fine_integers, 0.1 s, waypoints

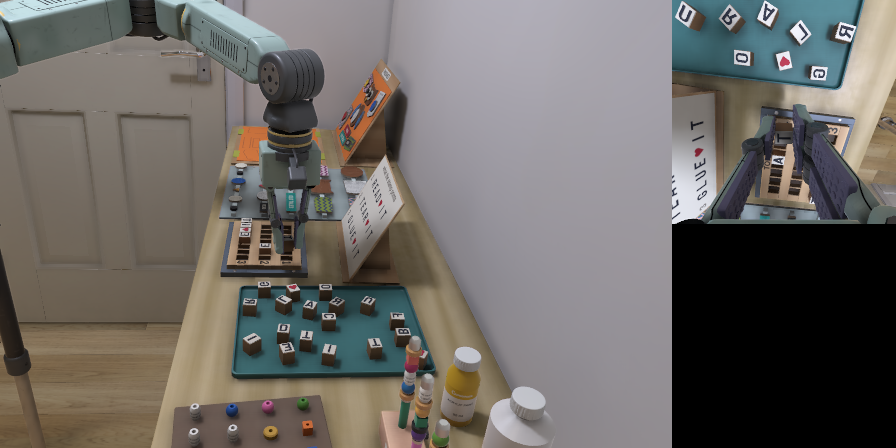R 661 186 76, 1 0 -100, -87 -49 -1, 18. Base. Camera 942 -555 493, -24 86 -44, 95 30 6
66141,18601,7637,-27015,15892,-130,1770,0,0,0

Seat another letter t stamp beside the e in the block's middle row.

62729,19299,6871,-26257,17240,53,1000,-35,-16,-2
